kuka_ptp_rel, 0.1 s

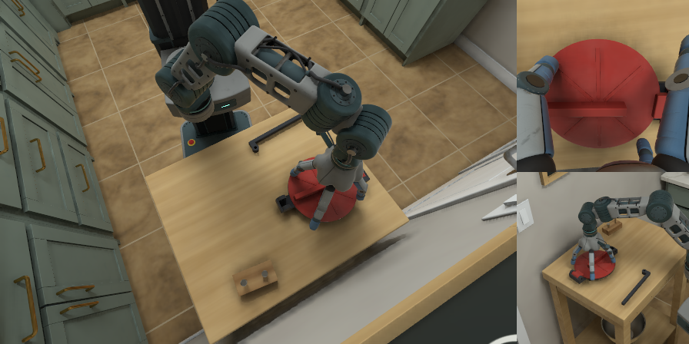R joints -2 -41 33 75 -1 72 -12, 561 317 47, 0 0 -100, 57 82 0, 160, tips 0 -91 158, 124 0 139, 0 93 157, -123 0 139. Torso joints 543. Camera 733 103 662, -37 6 -93, 22 98 -2

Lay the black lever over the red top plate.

PTP_REL {A1 -0.06, A2 -0.11, A3 -0.74, A4 0.16, A5 -0.01, A6 0.58, A7 0.44}
GRIP(140.9)
SET_thumb({thumb_x 0.0, thumb_y 2.3, thumb_z 0.2})
SET_middle({middle_x 0.0, middle_y -2.1, middle_z -0.2})
